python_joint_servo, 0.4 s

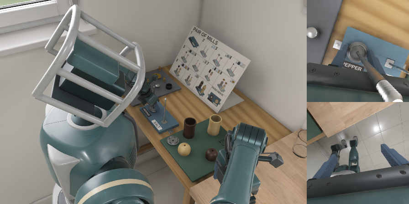R joints -14 130 35 122 -49 82 -133, 333 -250 324, 0 0 -100, 0 -100 0, 110. L joints 100 94 -129 126 -133 56 67, 362 425 42, 39 15 -91, 34 -94 0, 50. Torso joints 449. Base. Camera 15 -558 977, 25 71 -66, 95 -32 2
right.servo_j([-0.252, 2.276, 0.615, 2.132, -0.855, 1.424, -2.323])
right.gripper.move(0.110)
left.servo_j([1.751, 1.641, -2.250, 2.195, -2.326, 0.971, 1.176])
left.gripper.move(0.050)
torso.move(0.449)
base.move(0.000, 0.000, 0.000)

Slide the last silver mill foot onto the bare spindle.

right.servo_j([-0.250, 2.275, 0.615, 2.133, -0.854, 1.425, -2.322])
left.servo_j([1.753, 1.664, -2.239, 2.223, -2.324, 0.993, 1.168])
left.gripper.move(0.054)
